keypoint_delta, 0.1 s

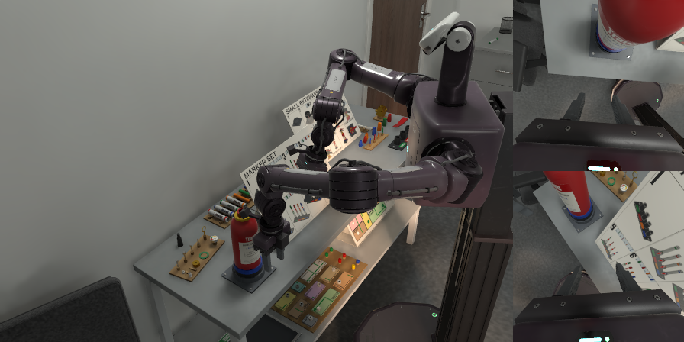R 91 872 1208, -32 94 -12, -37 0 93, 64. L -12 934 965, 1 100 0, 63 -1 78, 50. Base. Camera 1084, -4 54 84, 100 7 0

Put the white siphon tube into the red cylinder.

R501500501500499500500499500 L501499501500501500500500500 B483462500
